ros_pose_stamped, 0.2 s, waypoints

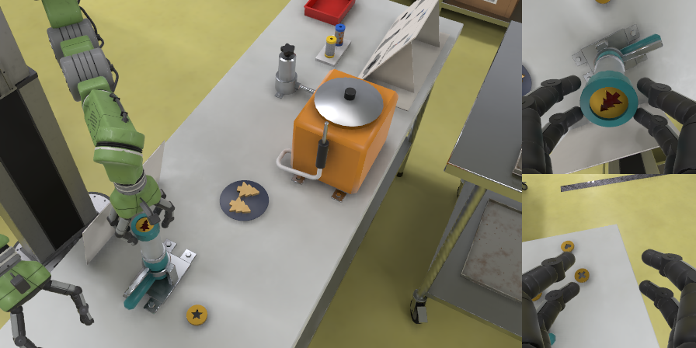R 668 -307 275, 79 -3 -61, -5 -100 0, 66, tips 18 -41 147, 18 41 147, -18 41 147, -18 -41 146. L 586 -49 228, 0 1 -100, -29 -96 -1, 55, tips 18 35 146, 18 -36 147, -18 -36 147, -18 35 146. Base. Camera 1144 -365 1187, -38 48 -80, 78 62 0
right_pose: {position: {x: 0.6677, y: -0.3074, z: 0.2750}, orientation: {x: 0.898, y: -0.022, z: 0.439, w: 0.009}}
right_gripper: {position: 0.0660}
right_thumb: {thumb_x: 0.0180, thumb_y: -0.0412, thumb_z: 0.1467}
right_index: {index_x: 0.0184, index_y: 0.0408, index_z: 0.1466}
right_middle: {middle_x: -0.0184, middle_y: 0.0410, middle_z: 0.1469}
right_ring: {ring_x: -0.0184, ring_y: -0.0410, ring_z: 0.1463}
left_pose: {position: {x: 0.5860, y: -0.0490, z: 0.2280}, orientation: {x: -0.989, y: 0.146, z: -0.002, w: 0.004}}
left_gripper: {position: 0.0554}
left_thumb: {thumb_x: 0.0183, thumb_y: 0.0353, thumb_z: 0.1464}
left_index: {index_x: 0.0184, index_y: -0.0360, index_z: 0.1469}
left_middle: {middle_x: -0.0184, middle_y: -0.0355, middle_z: 0.1466}
left_ring: {ring_x: -0.0184, ring_y: 0.0353, ring_z: 0.1464}
base: {forward: 0.0000, left: 0.0000, turn_left: 0.000}

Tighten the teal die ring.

right_pose: {position: {x: 0.6676, y: -0.3073, z: 0.2751}, orientation: {x: 0.898, y: -0.022, z: 0.439, w: 0.009}}
right_gripper: {position: 0.0663}
right_thumb: {thumb_x: 0.0181, thumb_y: -0.0415, thumb_z: 0.1467}
right_index: {index_x: 0.0184, index_y: 0.0407, index_z: 0.1466}
right_middle: {middle_x: -0.0184, middle_y: 0.0414, middle_z: 0.1469}
right_ring: {ring_x: -0.0184, ring_y: -0.0413, ring_z: 0.1463}
left_pose: {position: {x: 0.5865, y: -0.0491, z: 0.2276}, orientation: {x: -0.997, y: -0.081, z: 0.000, w: 0.004}}
left_gripper: {position: 0.0553}
left_thumb: {thumb_x: 0.0182, thumb_y: 0.0352, thumb_z: 0.1464}
left_index: {index_x: 0.0184, index_y: -0.0369, index_z: 0.1469}
left_middle: {middle_x: -0.0184, middle_y: -0.0356, middle_z: 0.1466}
